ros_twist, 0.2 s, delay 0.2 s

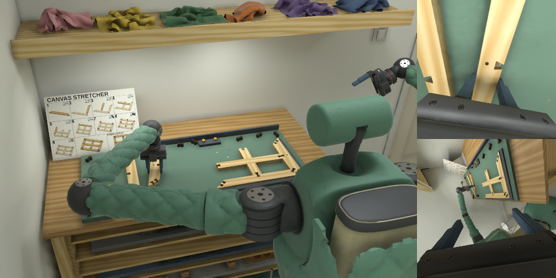R 631 -419 361, 3 86 -50, -10 -50 -86, 110. L 738 466 44, 0 0 -100, -20 -98 0, 44. Base. Camera -743 615 1168, 81 -22 -55, -25 -97 0

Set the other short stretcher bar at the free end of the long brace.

right_twist: {linear: {x: -0.002, y: 0.002, z: 0.002}, angular: {x: 0.00, y: 0.00, z: 0.00}}
right_gripper: {position: 0.110}
left_twist: {linear: {x: -0.043, y: -0.137, z: 0.115}, angular: {x: 0.00, y: 0.00, z: 0.11}}
left_gripper: {position: 0.033}
cmd_vel: {linear: {x: 0.000, y: 0.000}, angular: {z: 0.00}}
